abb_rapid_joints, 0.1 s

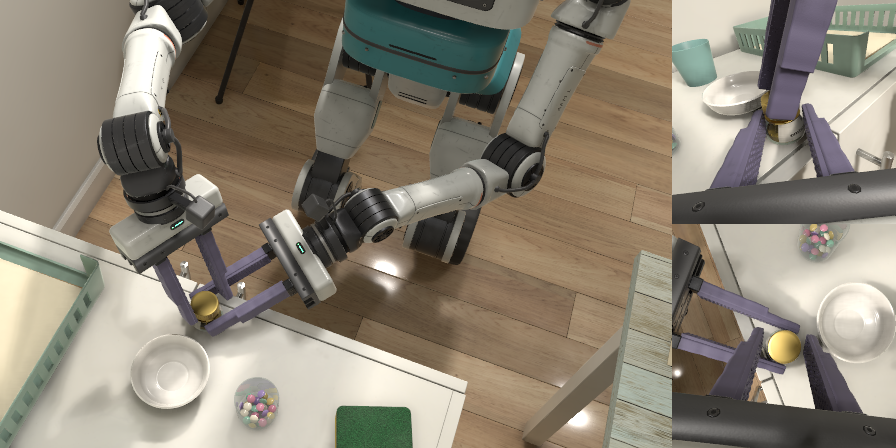R joints 84 17 -59 47 -102 88 -35, 670 -123 56, 19 33 -92, 88 -48 0, 46. L joints 37 -3 -36 78 -156 34 -4, 668 -124 18, 73 -63 -25, -65 -76 0, 41. Torso joints 213. Camera 1026 124 956, -51 -12 -85, -34 94 7
T_ROB_R: MoveAbsJ [84.0,16.6,-58.5,46.7,-102.5,88.5,-34.7], vmax, fine, tool0;
T_ROB_R: g_MoveTo 45.6;
T_ROB_L: MoveAbsJ [36.8,-3.2,-35.8,78.2,-156.4,34.3,-4.2], vmax, fine, tool0;
T_ROB_L: g_MoveTo 41.0;
Set_torso [213.0];

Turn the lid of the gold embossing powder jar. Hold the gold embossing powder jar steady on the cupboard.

T_ROB_R: MoveAbsJ [84.1,16.4,-58.8,46.5,-102.9,88.5,-34.2], vmax, fine, tool0;
T_ROB_L: MoveAbsJ [36.8,-3.2,-35.8,78.2,-156.3,34.3,-4.2], vmax, fine, tool0;
T_ROB_L: g_MoveTo 31.3;
